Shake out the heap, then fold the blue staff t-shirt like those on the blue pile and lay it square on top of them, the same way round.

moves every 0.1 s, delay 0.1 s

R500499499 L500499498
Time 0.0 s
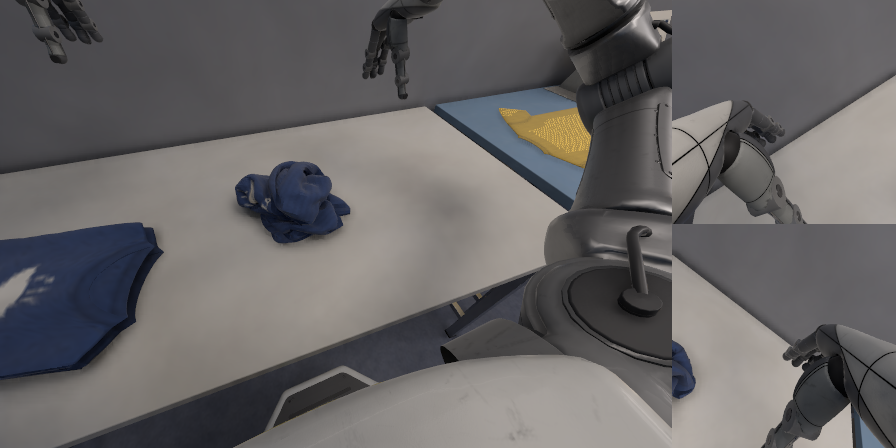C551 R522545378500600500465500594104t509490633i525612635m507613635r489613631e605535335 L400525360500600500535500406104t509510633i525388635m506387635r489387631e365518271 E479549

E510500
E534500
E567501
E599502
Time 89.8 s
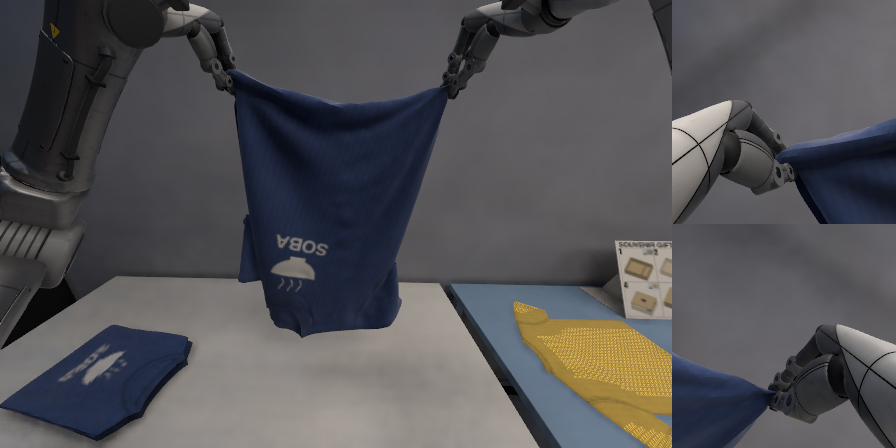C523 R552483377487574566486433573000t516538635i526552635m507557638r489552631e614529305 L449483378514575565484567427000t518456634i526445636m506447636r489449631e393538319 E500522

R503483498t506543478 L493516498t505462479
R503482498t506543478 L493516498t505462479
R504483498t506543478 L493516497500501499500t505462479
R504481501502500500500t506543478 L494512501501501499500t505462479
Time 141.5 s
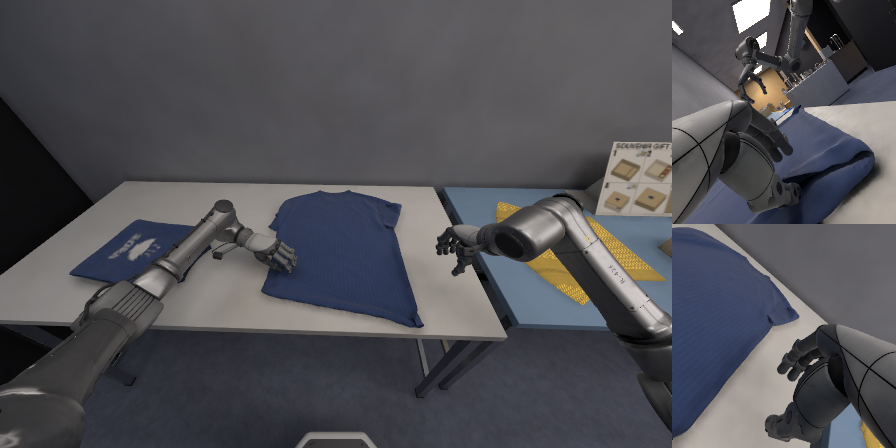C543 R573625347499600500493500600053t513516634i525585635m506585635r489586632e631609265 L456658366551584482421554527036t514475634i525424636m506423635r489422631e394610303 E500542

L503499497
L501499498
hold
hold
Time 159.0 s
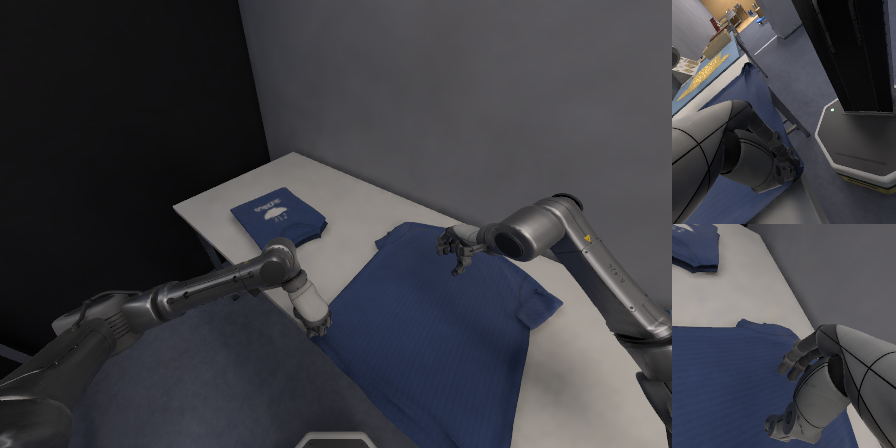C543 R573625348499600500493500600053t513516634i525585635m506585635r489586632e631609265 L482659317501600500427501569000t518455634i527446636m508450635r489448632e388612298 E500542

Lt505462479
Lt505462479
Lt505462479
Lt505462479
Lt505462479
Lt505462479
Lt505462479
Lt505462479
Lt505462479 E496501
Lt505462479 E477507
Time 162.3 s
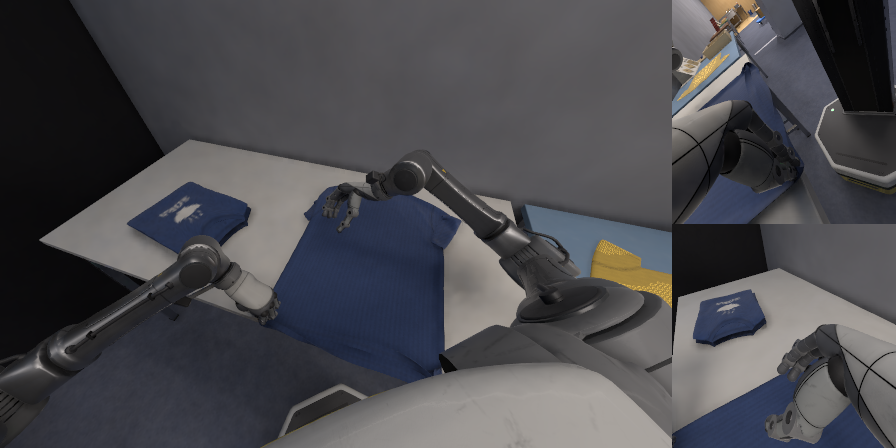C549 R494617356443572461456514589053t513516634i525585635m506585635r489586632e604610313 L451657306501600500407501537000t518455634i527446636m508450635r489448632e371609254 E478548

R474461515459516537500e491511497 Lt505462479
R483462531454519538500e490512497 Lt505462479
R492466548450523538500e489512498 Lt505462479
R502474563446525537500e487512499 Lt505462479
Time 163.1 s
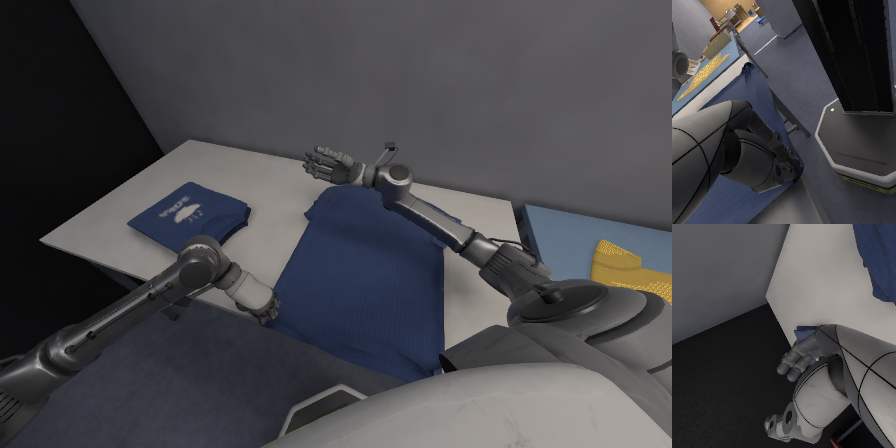C549 R485587393420441509451573548053t513516634i525585635m506585635r489586632e595617314 L450657306501600500407501537000t518455634i527446636m508450635r489448632e370609254 E478548

R496523565437518537500 Lt505462479
R487532554437516535500 Lt505462479
R475535540438514532500e462492526 Lt505462479
R463532524440511529500e460486529 Lt505462479
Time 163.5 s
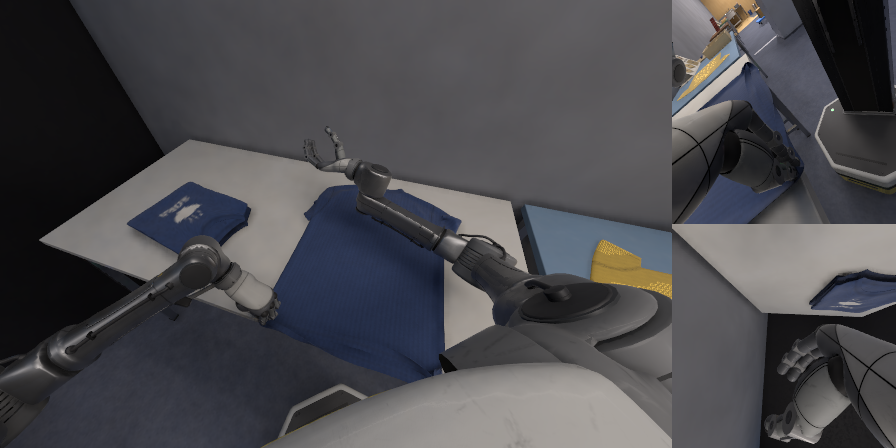C549 R487594422460443572423563506053t513516634i525585635m506585635r489586632e581619321 L451657306501600500407501537000t518455634i527446636m508450635r489448632e371609254 E478548

R452530507441509525500e459481530 Lt505462479
R452528495443509521500e462477529 Lt505462479
R461529488445511516500e467475526 Lt505462479
R479531488447514513500e475475522 Lt505462479
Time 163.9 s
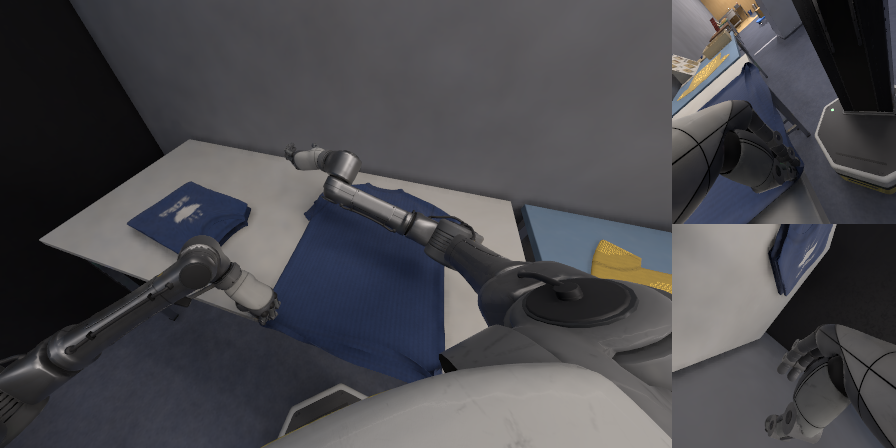C549 R470612432486518597402514483053t513516634i525585635m506585635r489586632e566613332 L451657306501600500407501537000t518455634i527446636m508450635r489448632e371609253 E478548

R499531491449517511500e484477518 Lt505462479
R514530493452520509500e491480514 Lt505462479
R522525493456521507500e495483511 Lt505462479
R524519492461520506500e497485509 Lt505462479
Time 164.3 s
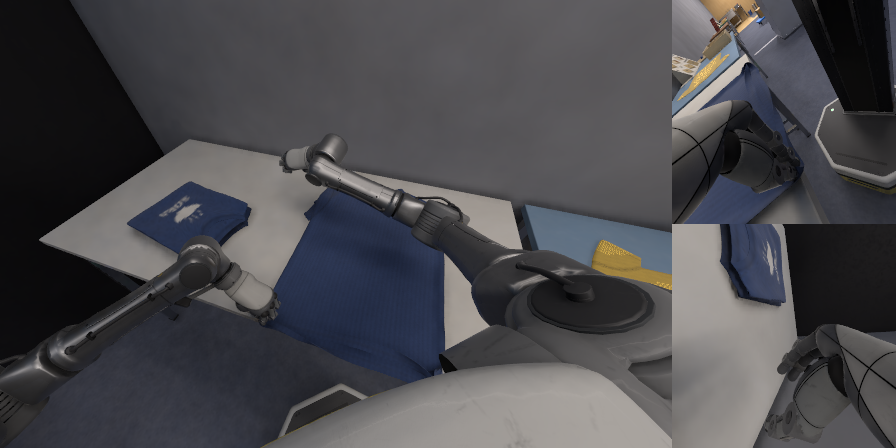C549 R467629426498578563401491507053t513516634i525585635m506585635r489586632e559604339 L451657306501600500407501537000t518455634i527446636m508450635r489448632e371609253 E478548

R521514491467519505500e497487508 Lt505462479
R516509490472516504500e497489507 Lt505462479
R512505490478512503500e496491507 Lt505462479
R509502492484509502500 Lt505462479
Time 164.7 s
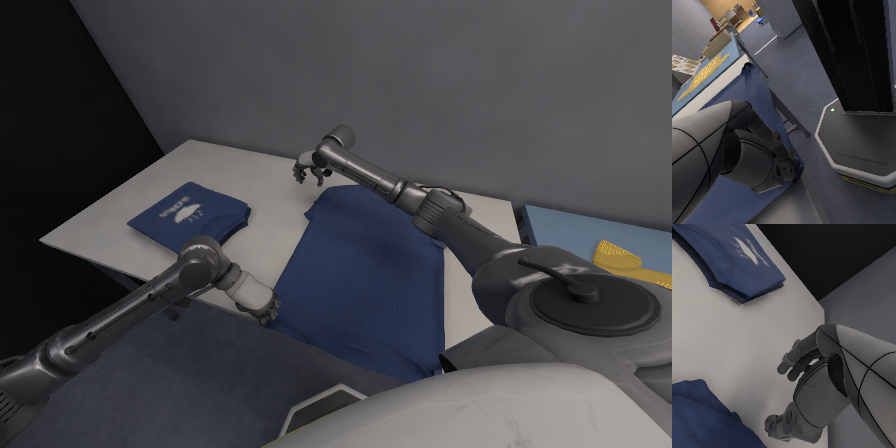C549 R476637421501598518408494538053t513516634i525585635m506585635r489586632e559600342 L451657306501600500407501537000t518455634i527446636m508450635r489448632e371609253 E478548

R506500495489506501500 Lt505462479
R503499497494503500500 Lt505462479
Lt505462479
Lt505462479
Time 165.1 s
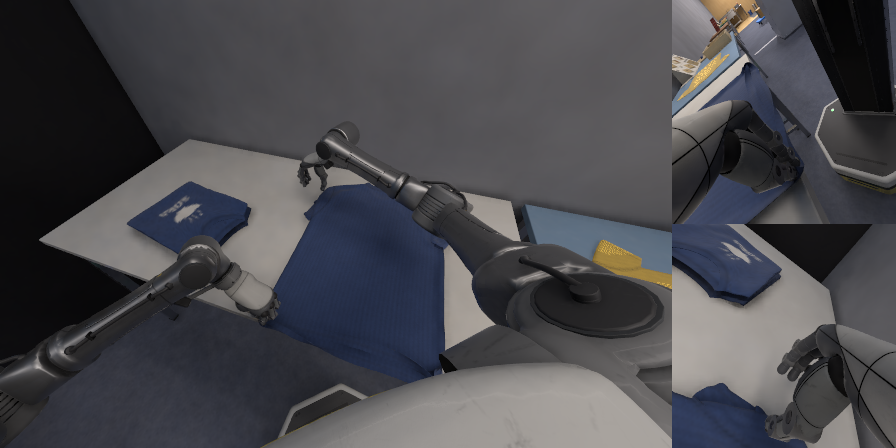C549 R479638418500600500412500547053t513516634i525585635m506585635r489586632e559598343 L451657306501600500407501537000t518455634i527446636m508450635r489448632e371609253 E478548

Lt505462479
Lt505462479
Lt505462479
R500499498 Lt505462479
R500498497 Lt505462479
Lt505462479
Lt505462479
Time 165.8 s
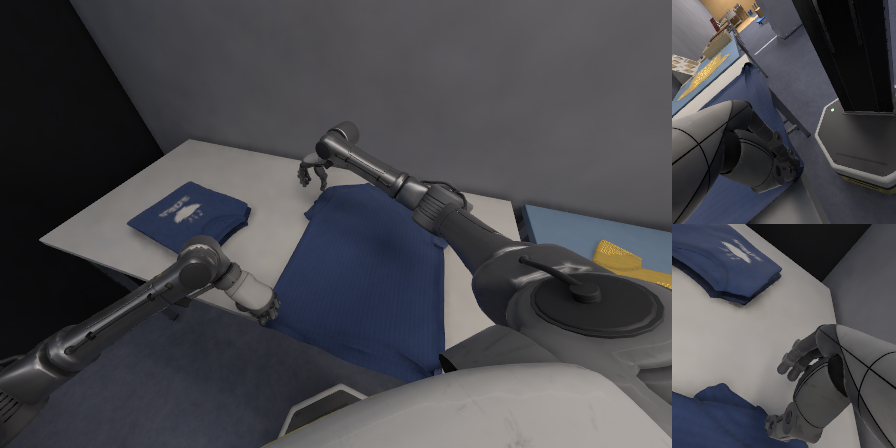C549 R479638418500600500412500547053t513516634i525585635m506585635r489586632e559598343 L451657306501600500407501537000t518455634i527446636m508450635r489448632e371609253 E478548

Lt505462479
Lt505462479
R500499500t500501500i500499500m500499500r500498500 Lt505462479
R504504506500499500500t500503500m501500500 Lt505462479
R509510513500498500500t501510499i500495500m500498500 Lt505462479
R512513517501497500500t500501500i500499500m500500501 Lt505462479
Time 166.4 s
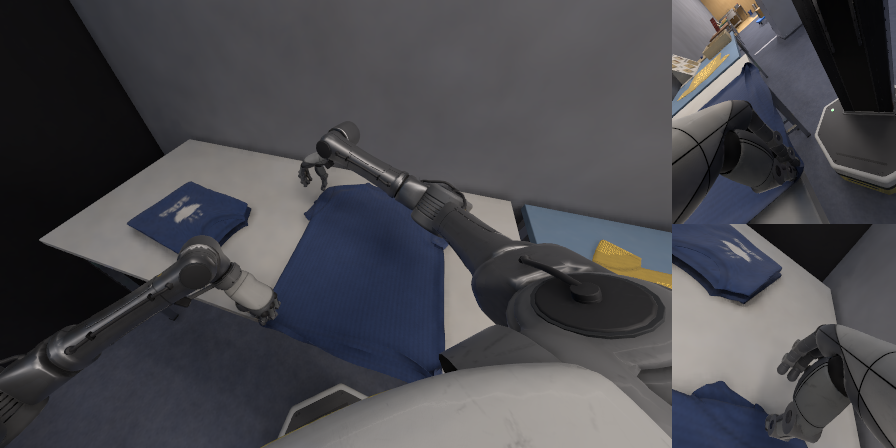C549 R480639420500600500411501546050t513518634i525584635m507585635r489584632e559597343 L451657306501600500407501537000t518455634i527446636m508450635r489448632e371609253 E478548

R513514518501497501500t500507499i500495500m500497500 Lt505462479
R512513518501497501500t499496500i500501500m500499500 Lt505462479
R512513518500497500500 Lt505462479
R512513518500497500500 Lt505462479
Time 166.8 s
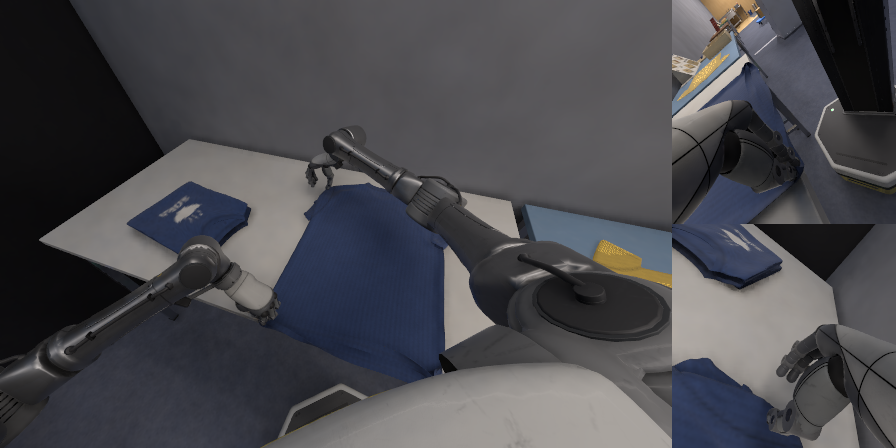C549 R485646428499600500409499542044t514522633i525581635m507582635r489584632e555595344 L451657306501600500407501537000t518455634i527446636m508450635r489448632e371609253 E478548

R511512518501498500500 Lt505462479
R508513511 Lt505462479
R504514503 Lt505462479
R502515500 Lt505462479
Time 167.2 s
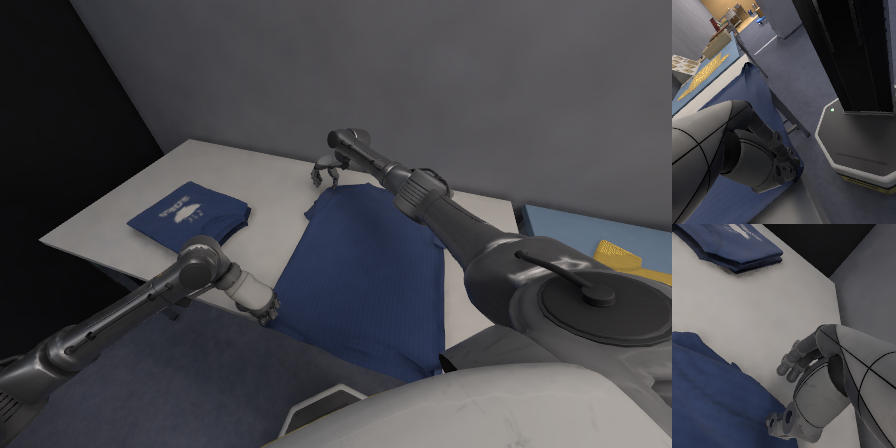C549 R489652434499600500408499539048t513519634i525583635m506583635r489584632e548591347 L451657306501600500407501537000t518455634i527446636m508450635r489448632e371609253 E478548

R501514499 Lt505462479
R501508499 Lt505462479
R500502498 Lt505462479
Lt505462479
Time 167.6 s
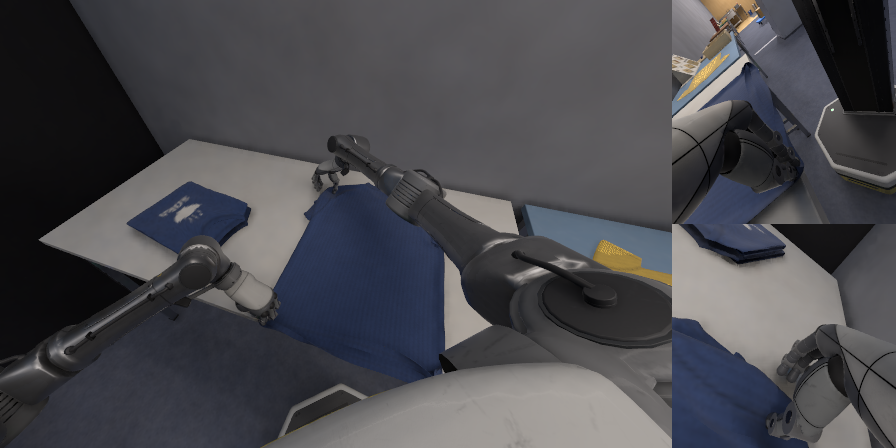C549 R489657435499600500408499540048t513519634i525583635m506583635r489584632e543591346 L451657306501600500407501537000t518455634i527446636m508450635r489448632e371609253 E478548

Lt505462479
Lt505462479
Lt505462479
R501498497 Lt505462479
R501498496 Lt505462479
Lt505462479
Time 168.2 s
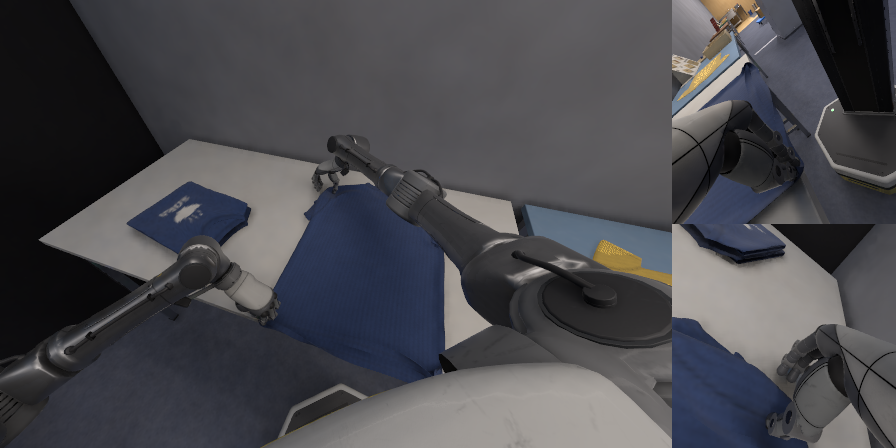C549 R489657435500600500408499540048t513519634i525583635m506583635r489584632e544591346 L451657306501600500407501537000t518455634i527446636m508450635r489448632e371609253 E478548

Lt505462479
Lt505462479
Lt505462479
Lt505462479
R500499497 Lt505462479
Lt505462479
R500500497 Lt505462479
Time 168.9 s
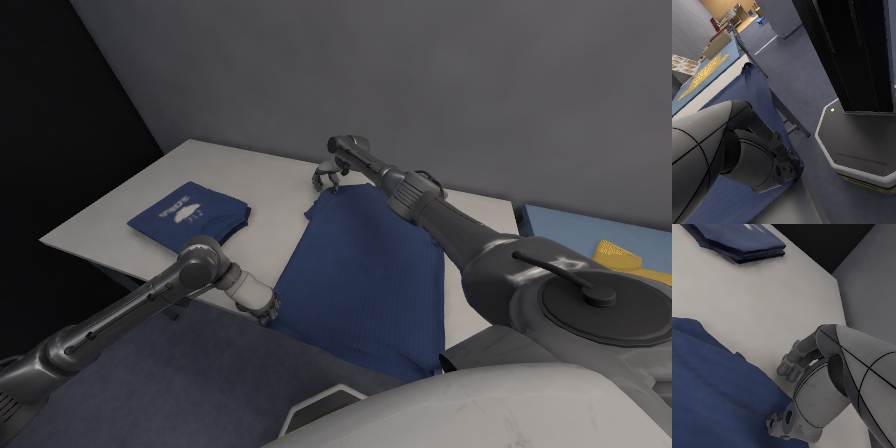C549 R489657435500600500408499540048t513519634i525583635m506583635r489584632e544591346 L451657306501600500407501537000t518455634i527446636m508450635r489448632e371609253 E478548

Lt505462479
R501499498 Lt505462479
Lt505462479
Lt505462479
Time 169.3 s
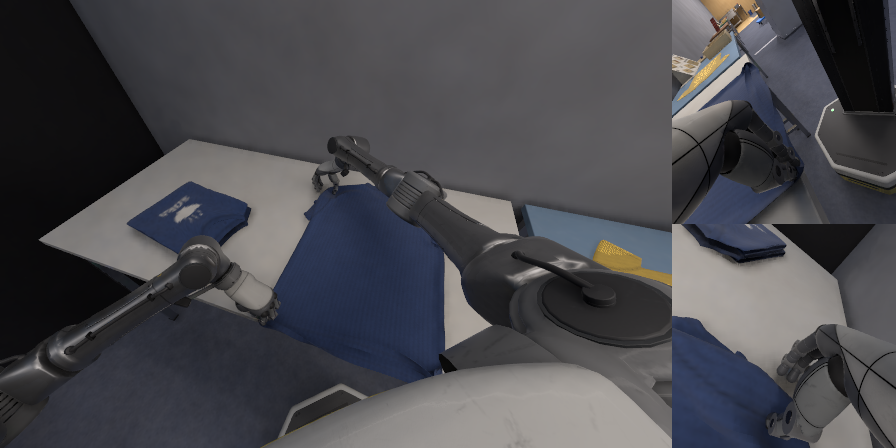C549 R489658435500600500408499540048t513519634i525583635m506583635r489584632e544592346 L451657306501600500407501537000t518455634i527446636m508450635r489448632e371609253 E478548

Lt505462479
Lt505462479
Lt505462479
Rt500503500i500497500m500497500r500497500 Lt505462479
Rt501504501i500495500m500495500r500495500 Lt505462479
Rr500495500 Lt505462479
Rt501504500i500495500m500495500r500494500 Lt505462479
Rt501504500i500495500m500495500r500494500 Lt505462479
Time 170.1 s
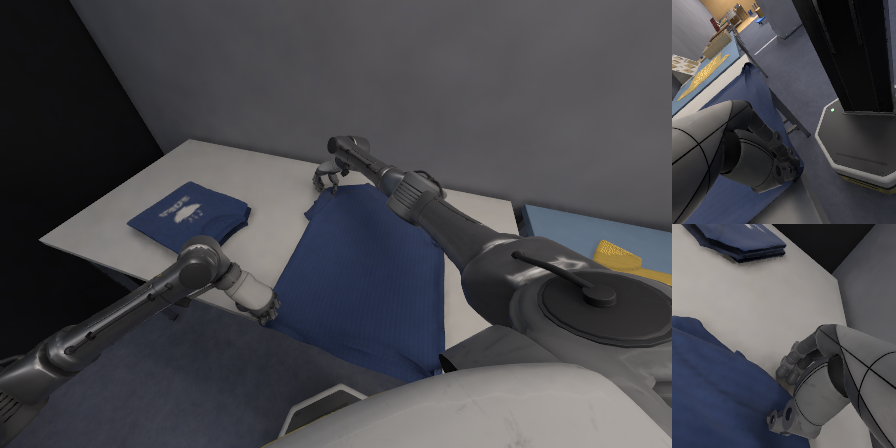C549 R489658435500600500408499540040t514522634i525578635m506578635r489579632e544591346 L451657306501600500407501537000t518455634i527446636m508450635r489448632e371609253 E478548

Rt501505500i500495500m500495500r500494500 Lt505462479
Ri500495500m500495500r500494500 Lt505462479
Rt501504500i500495500m500495500r500494500 Lt505462479
Rt501504500i500495500m500495500r500494500 Lt505462479
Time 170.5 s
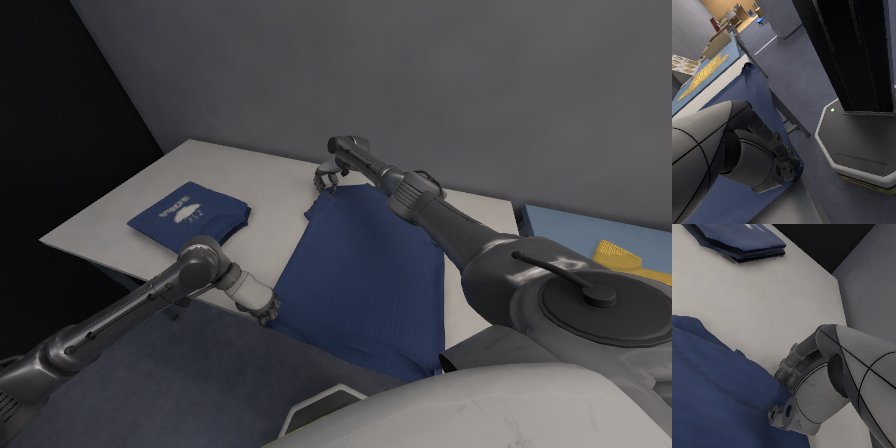C549 R489658435500600500408499540029t515527634i525572635m506572635r489571632e544591346 L451657306501600500407501537000t518455634i527446636m508450635r489448632e371609253 E478548

Rt501505500i500495500m500495500r500494500 Lt505462479
R500499497t501505500i500495500m500495500r500494500 Lt505462479
R500500497t501505500i500495500m500495500r500494500 Lt505462479
Rt501505500i500495500m500495500r500494500 Lt505462479
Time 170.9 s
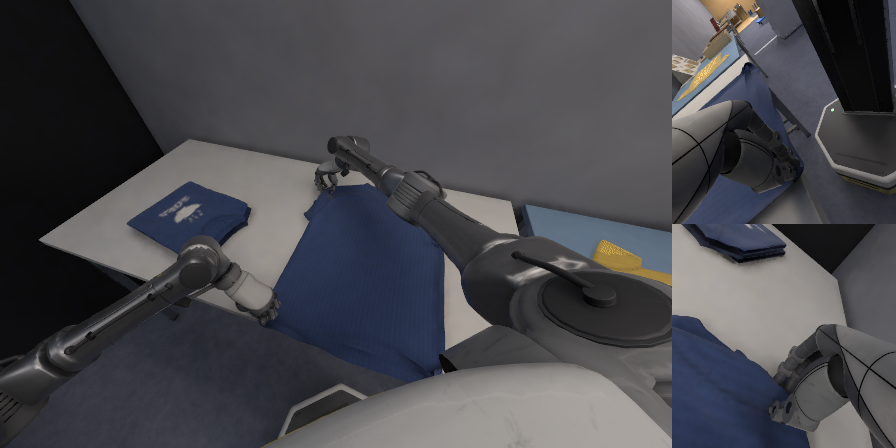C549 R489658435500600500408499540017t516532634i525566635m506566635r489564632e544591346 L451657306501600500407501537000t518455634i527446636m508450635r489448632e371609253 E478548

Rt501505500i500495500m500495500r500494500 Lt505462479
R500499498t501505500i500495500m500495500r500494500 Lt505462479
R501500498t501505500i500494500m500495500r500494500 Lt505462479
Rt501505500i500494500m500495500r500494499 Lt505462479
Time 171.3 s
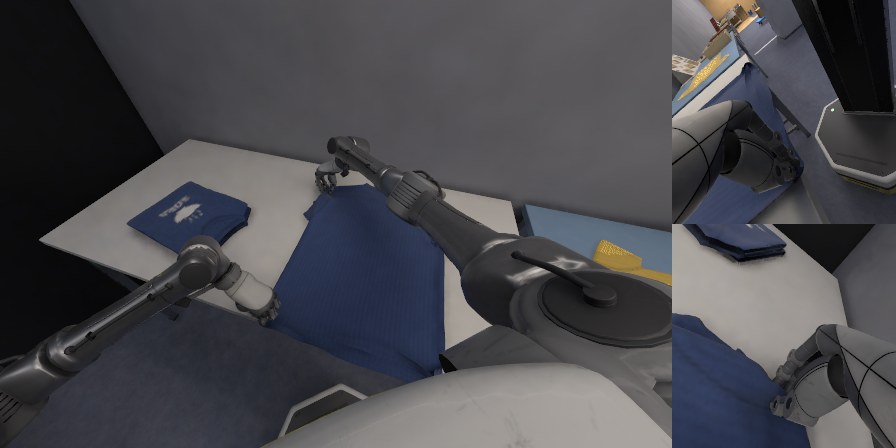C549 R489658435500600500408499540007t516537635i525560636m506560635r489557632e543591346 L451657306501600500407501537000t518455634i527446636m508450635r489448632e371609253 E478548

R501499497t501506500i500494500m500495500 Lt505462479
R500499497t501506500i500493499m500494500 Lt505462479
R500500497t501508499m500494499r500499500 Lt505462479
Rt501509497i499494498m500497498 Lt505462479
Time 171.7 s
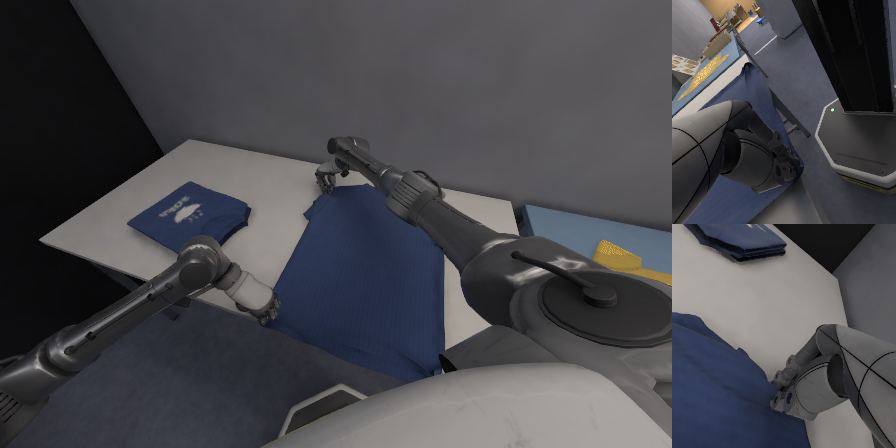C549 R489659435500600500408499540000t516539636i526555636m507556637r489552631e543591346 L451657306501600500407501537000t518455634i527446636m508450635r489448632e371609253 E478548

Rt503525490i496486494m499492495 Lt505462479
Rt505538482i493478490m499488493 Lt505462479
R501500497t506543478i492476488m499486493 Lt505462479
Rt506543478 Lt505462479
R501501497t506543478 Lt505462479
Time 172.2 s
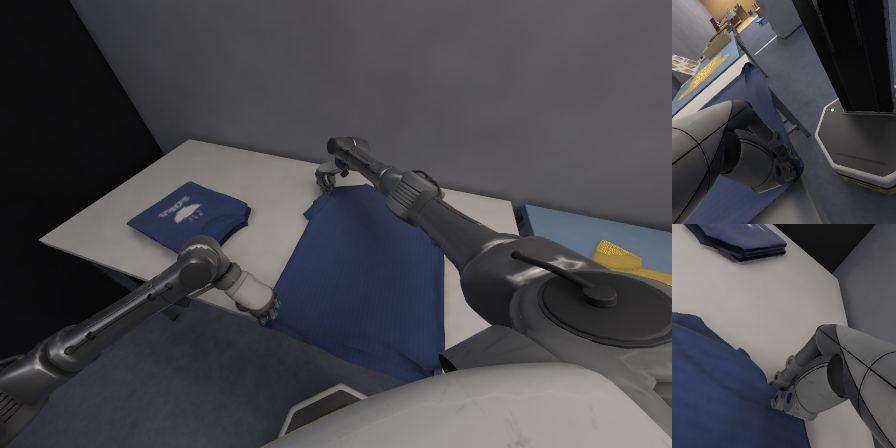C549 R489659435500600500408500540000t517540635i526553636m507555636r489551631e543591346 L451657306501600500407501537000t518455634i527446636m508450635r489448632e371609253 E478548

Rt506543478 Lt505462479
Rt506542478 Lt505462479
Rt506542478 Lt505462479
Rt506542478 Lt505462479
Rt506542478 Lt505462479
Rt506542478 Lt505462479
Rt506542478 Lt505462479
Rt506542478 Lt505462479
Rt506542478 Lt505462479
Rt506542478 Lt505462479
Rt506542478 Lt505462479
Rt506542478 Lt505462479
Rt506542478 Lt505462479
Rt506542478 Lt505462479
Rt506542477 Lt505462479
Rt506542477 Lt505462479
Rt506542478 Lt505462479
R502497497t506542478 L501496499t505462479
R506488496t506542478 L504488499500499500500t505462479
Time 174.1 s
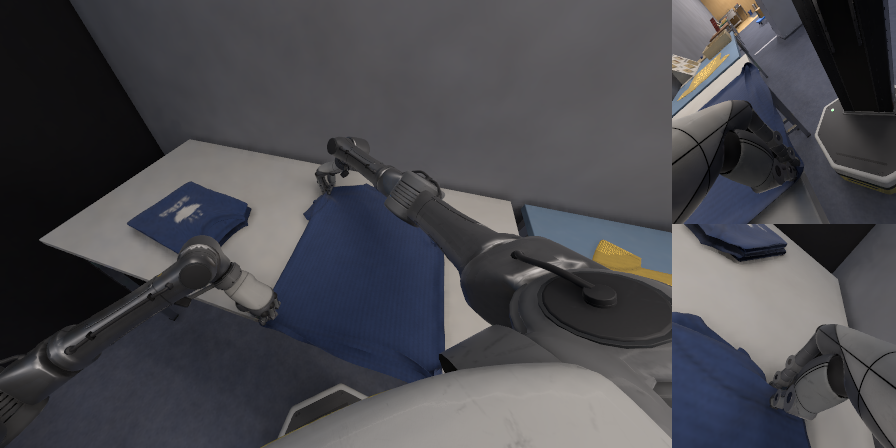C549 R489659435500600500408500540000t517541635i526554636m504553635r489551631e543591346 L451657306501600500407501537000t518455634i527446636m508450635r489448632e371609254 E478548

R509480495t506542478 L506481499500498501500t505462479
R510477495t506542478 L506479498t505462479
R510479495500499500500t506542478 L507481497500498501500t505462479
R511484495t506542478 L510485496500497500500t505462479
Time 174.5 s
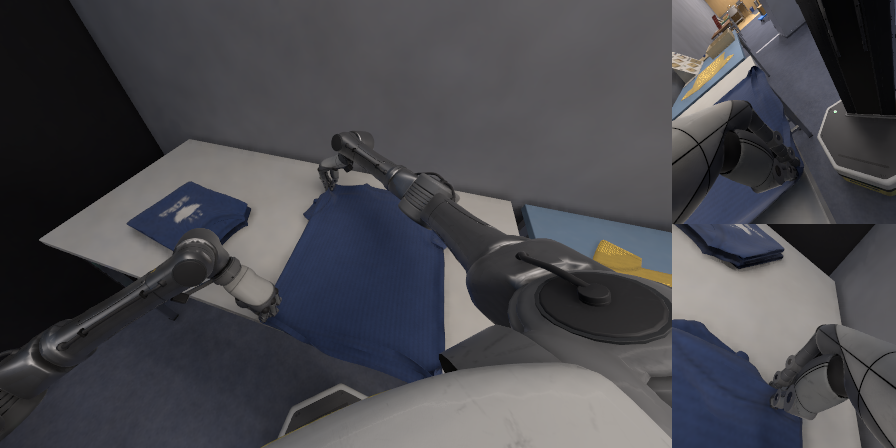C549 R492653434500600501408500540000t517541635i526554636m504553635r489551631e551593346 L453650305500600500406500535000t518455634i527446636m508450635r489448632e370607255 E478548

R512488494t506542478 L512488495500497500500t505462479
R514490494t506542478 L513488495500497500500t505462479
R514489494t506542478 L513488495500497500500t505462479
R514489494t506542478 L513489495500497499500t505462479
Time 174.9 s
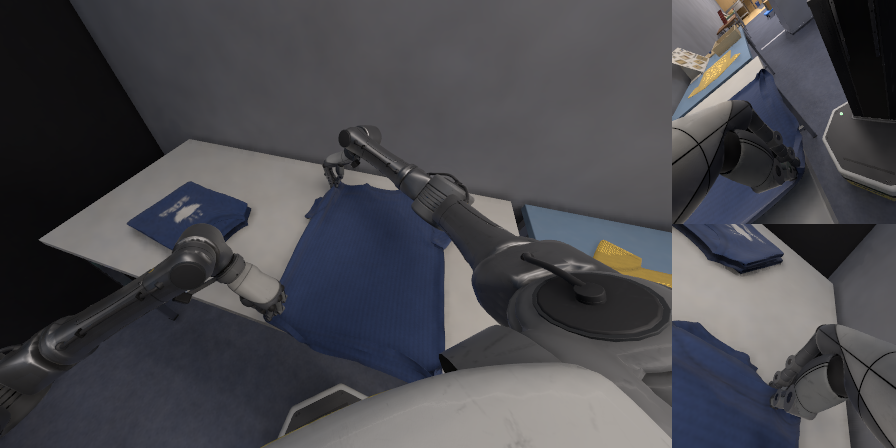C549 R497647432500600501408500539000t517541635i527554636m504553635r489551631e559593345 L457645304499600500405499531000t518455634i527446636m508450635r489448632e371607257 E478548

R514491495t506542478 L513491495500497500500t505462479
R514494494t506542478 L514493494500497500500t505462479
R514497494t506542478 L516496494500497500500t505462479
R515497494t506542478 L517497494t505462479
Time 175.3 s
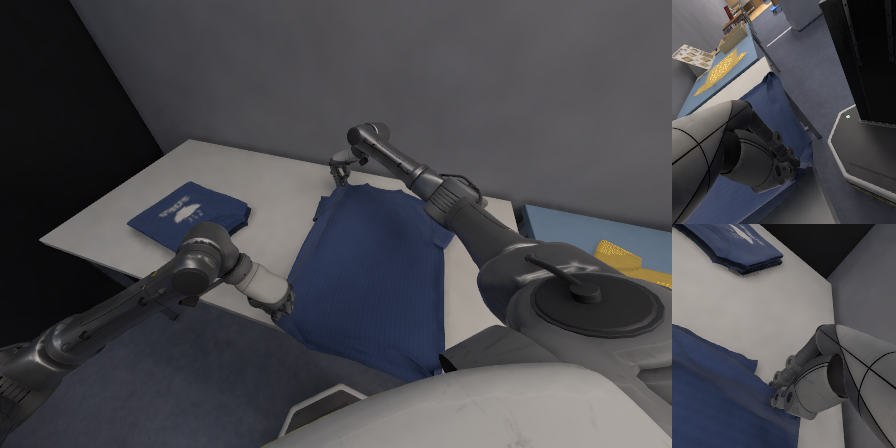C549 R504644430500600501408500539000t517541635i527554636m504553635r489551631e566594344 L464641302500600500403500526000t518455634i527446636m508450635r489448632e373607259 E478548

R515497494t506542478 L516497494500498500500t505462479
R515497494t506542478 L516497494500497500500t505462479
R514499494t506542478 L515499494500497499500t505462479
R514502494t506542478 L515502494500498499500t505462479
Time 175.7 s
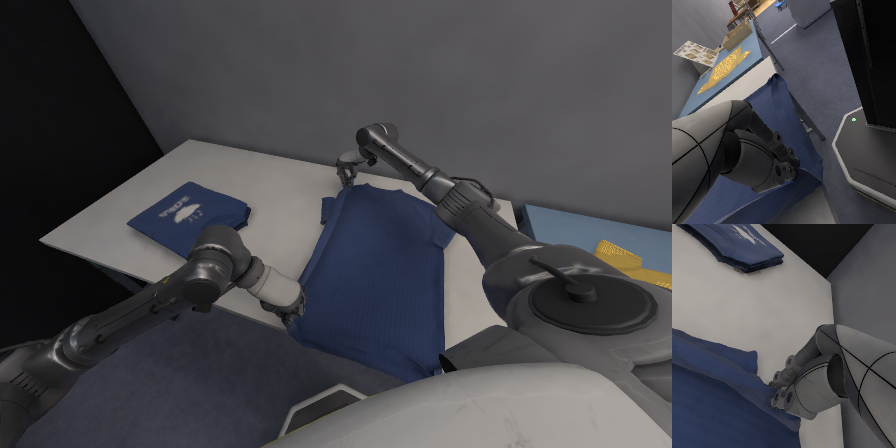C549 R510643428500600501408499539000t517541635i527554636m504553635r489551631e572595342 L471640300499600500403500523000t518455634i527446636m508450635r489448632e377610262 E478548

R514504494t506542478 L515505494500498500500t505462479
R514504495t506542478 L515507494500497500500t505462479
R514505494t506542478 L515507494501497500500t505462479
R513505494t506542478 L514506494501498500500t505462479
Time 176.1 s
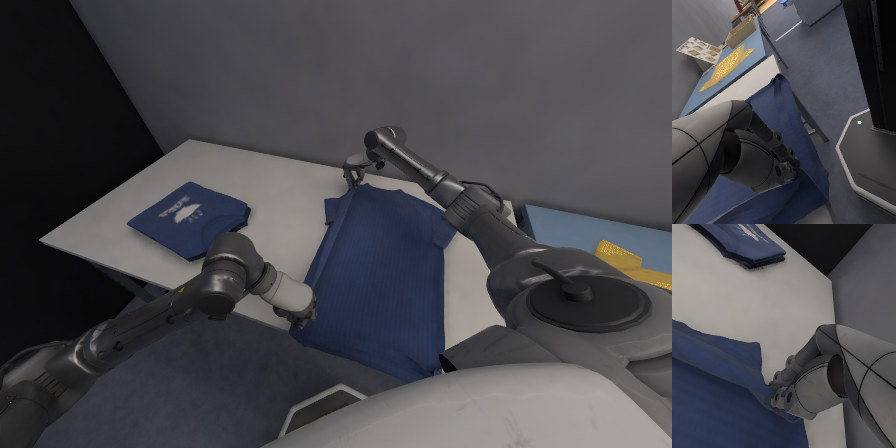C549 R516645426500600501408500539000t517541635i527554636m504553635r489551631e577596339 L477642298500600499402500519000t518455634i527446636m508450635r489448632e381614262 E478548

R512506494t506542478 L514507494500498500500t505462479
R511507495t506542478 L513511495500497500500t505462479
R509508496t506542478 L513513495500497499500t505462479
R508508496t506542478 L512513494501498499500t505462479
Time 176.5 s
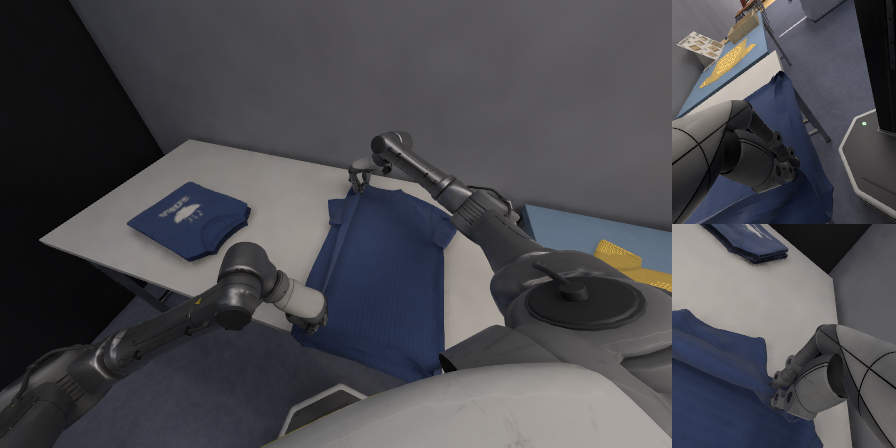C549 R520648424500600500408500539000t517541635i527554636m504553635r489551631e581598337 L482646296499600499401500517000t518455634i527446636m508450635r489448632e385618262 E478548

R507506496t506542478 L510511495501498500500t505462479
Rt506542478 Lt505462479
Rt506542478 L501501498t505462479
R499499499t506542478 Lt505462479
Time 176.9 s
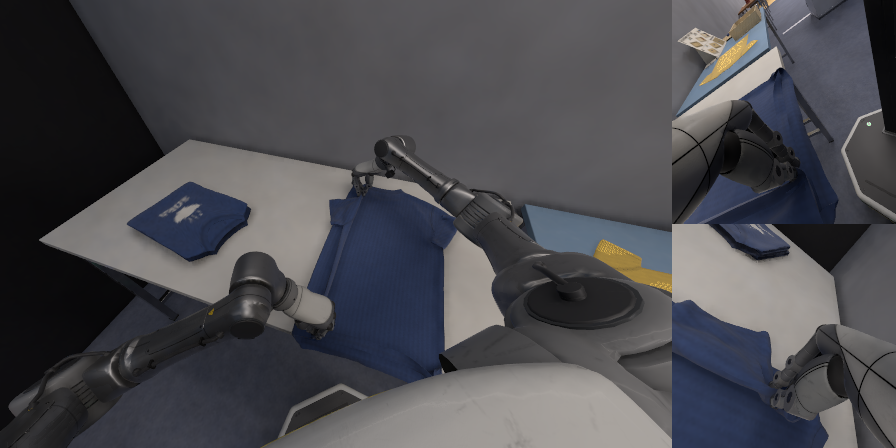C549 R523651423500600500408500539000t517541635i527554636m504553635r489551631e582599336 L486650295500600500401500514000t518455634i527446636m508450635r489448632e389622261 E478548

Rt506542478 Lt505462479
Rt506542478 Lt505462479
Rt506542478 Lt505462479
R499498499t506542478 Lt505462479
Rt506542478 Lt505462479
R499499499t506542478 Lt505462479
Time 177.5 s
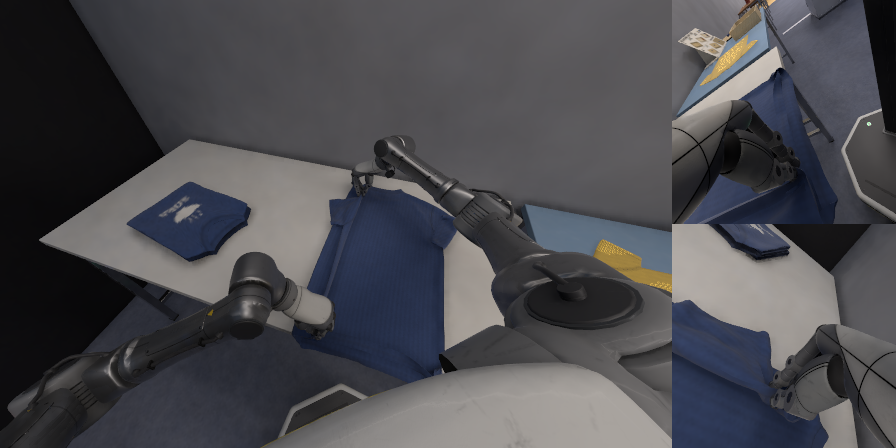C549 R523651424500600500408500539000t517541635i527554636m504553635r489551631e582599336 L486650295500600500401500514000t518455634i527446636m508450635r489448632e388622260 E478548

Rt506542478 Lt505462479
Rt506542478 Lt505462479
Rt506542478 Lt505462479
R501502498t506542478 Lt505462479
R502506498t506542478 Lt505462479
R503509498t506542478 Lt505462479
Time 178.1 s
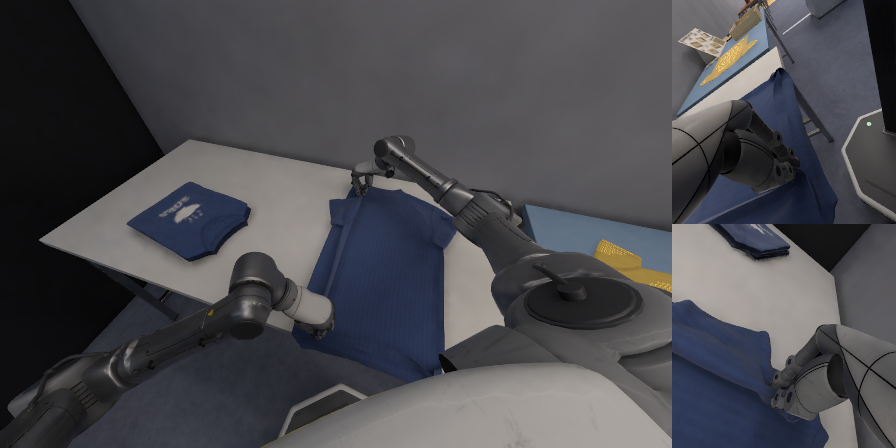C549 R523652424500600500408500539000t517541635i527554636m504553635r489551631e582599336 L486650295500600500401500514000t518455634i527446636m508450635r489448632e389622260 E478548

R503509497t506542478 Lt505462479
R502505497t506542478 Lt505462479
R500501498t506542478 Lt505462479
Rt506542478 Lt505462479
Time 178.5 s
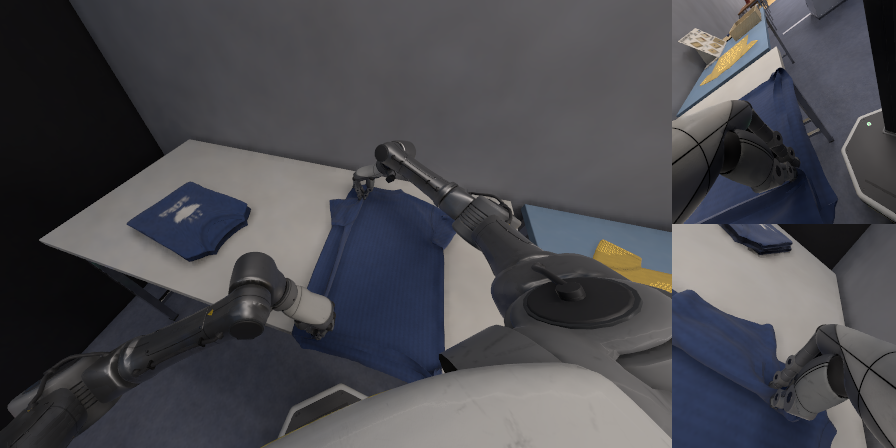C549 R525656423500600500408500539000t517541635i527554636m504553635r489551631e582601335 L486650295500600500401500514000t518455634i527446636m508450635r489448632e388622260 E478548

Rt506542478 Lt505462479
Rt506542478 Lt505462479
Rt505539480i493480490m501491494r500502501 Lt505462479
Rt501518491i497496497m502504498r500513502 Lt505462479
Rt498492498i500518501m502521500r500522501 Lt505462479
Rt497479500i499524500m501526502r500527501 Lt505462479
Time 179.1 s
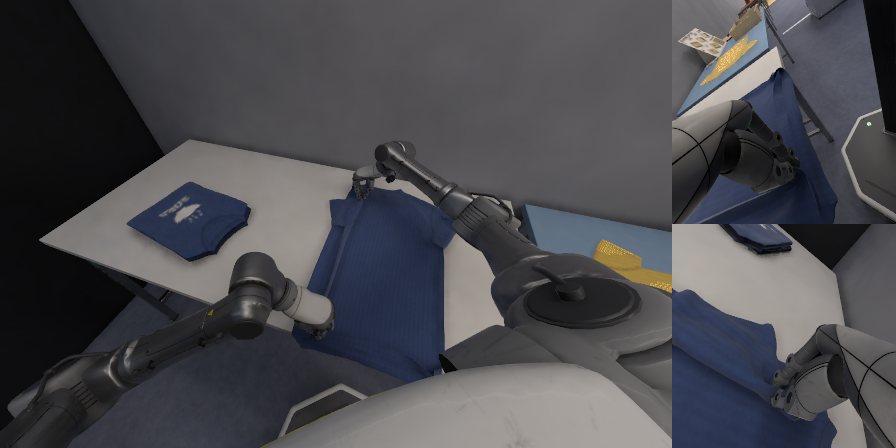C549 R524656423500600500408500539000t517542634i526557636m506556634r489558633e582601335 L486650295500600500401500514000t518455634i527446636m508450635r489448632e388622260 E478548

Rt496474500i499522499m500523500r500515499 Lt505462479
Rt497483501i499514499m500511500r500510499 Lt505462479
Rt499495500i499505499 Lt505462479
Lt505462479
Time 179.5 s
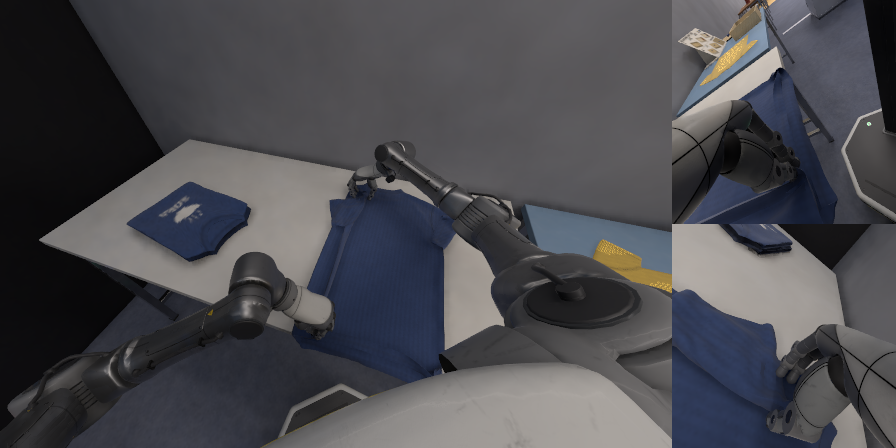C549 R524656423500600500408500539045t513520634i525581635m506581635r489580632e582601335 L486650295500600500401500514000t518455634i527446636m508450635r489448632e388622260 E478548

Lt505462479
Lt505462479
Lt505462479
R499498499 Lt505462479
R499497499 Lt505462479
Lt505462479
Lt505462479
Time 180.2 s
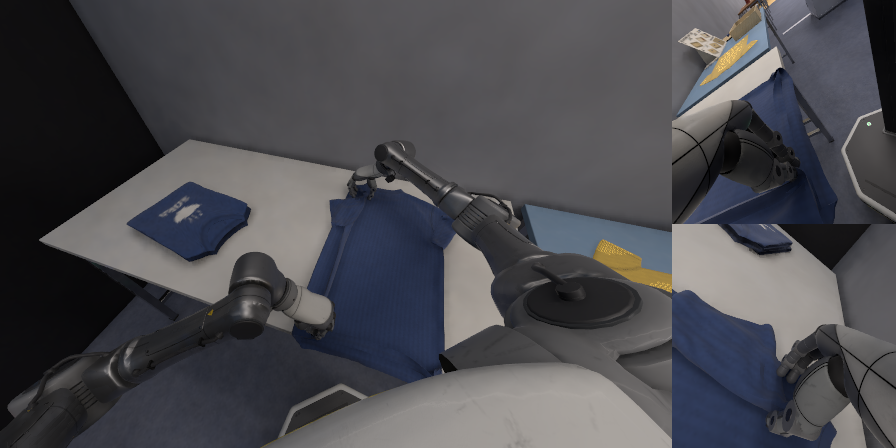C549 R524655423500600500408500539045t514520634i524581635m506581635r489582632e582601335 L486650295500600500401500514000t518455634i527446636m508450635r489448632e389622260 E478548

Lt505462479
R499495498 Lt505462479
R496489498 Lt505462479
R494485498 Lt505462479
R494484498 Lt505462479
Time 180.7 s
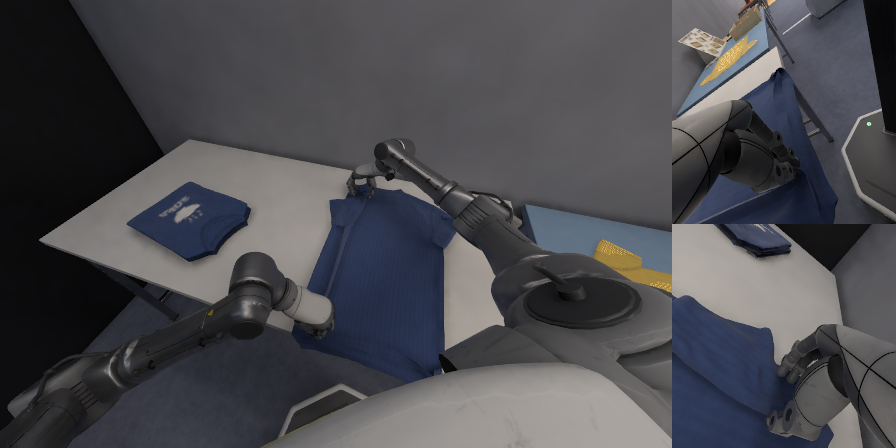C549 R523653423500600500408500539045t514520634i524581635m506581635r489582632e582600335 L486650295500600500401500514000t518455634i527446636m508450635r489448632e388622260 E478548

R494484498 Lt505462479
R494483498 Lt505462479
R490486498500501500500 Lt505462479
R481491496500504500500 Lt505462479
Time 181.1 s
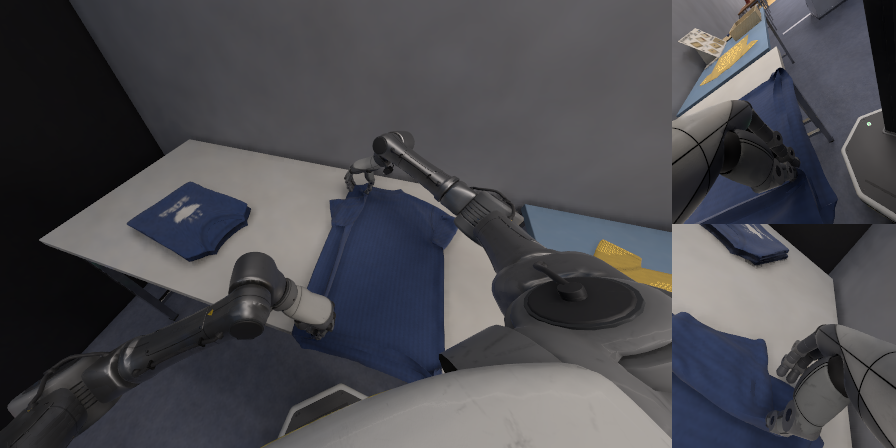C549 R521646423500600501408500539045t514520634i524581635m506581635r489582632e583598336 L486650295500600500401500514000t518455634i527446636m508450635r489448632e388622260 E478548

R474496495500506500500 Lt505462479
R472497495500506500500 Lt505462479
R472498495500506500500e486502504 Lt505462479
R472498495500506500500 Lt505462479e502502499
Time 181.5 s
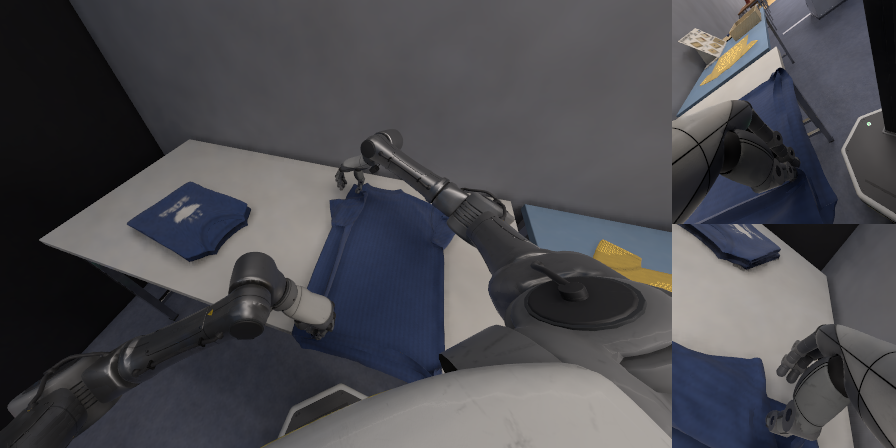C549 R511645422500600500411500546045t514520634i524581635m506581635r489582632e579599337 L486650295500600500401500514000t518455634i527446636m508450635r489448632e389622260 E478548

R472497495500506500500 Lt505462479
R472497495500506500500 Lt505462479
R477497495501504500500 Lt505462479
R487498496501502500500 Lt505462479
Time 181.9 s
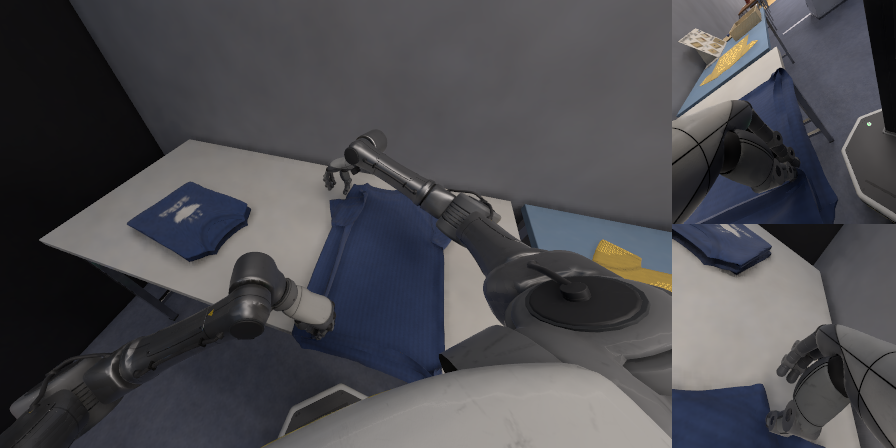C549 R500645421500600499415500553045t514520634i524581635m506581635r489582632e573601338 L486650295500600500401500514000t518455634i527446636m508450635r489448632e389623260 E478548

Lt505462479
Lt505462479
Lt505462479
R500499499 Lt505462479
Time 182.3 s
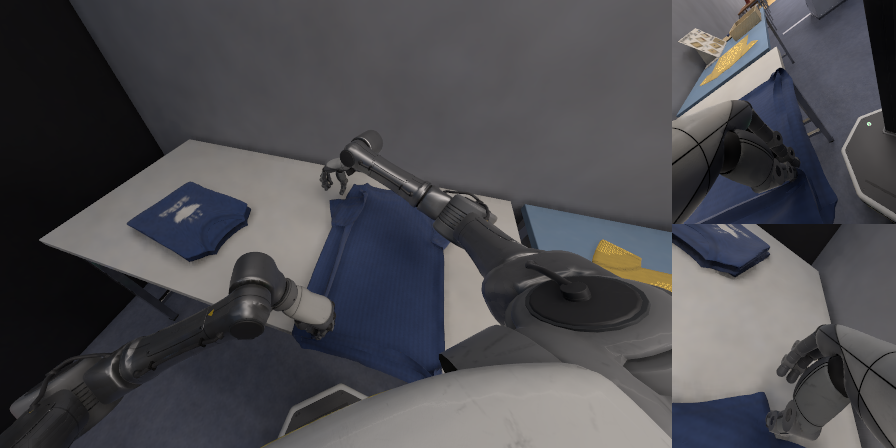C549 R497644420500600500416500555045t514520634i524581635m506581635r489582632e572602338 L486650295500600500401500514000t518455634i527446636m508450635r489448632e389622260 E478548

Lt505462479
R500500499 Lt505462479
Lt505462479
Lt505462479
Lt505462479
Lt505462479
R499499499 Lt505462479
R497505498500494500500 Lt505462479
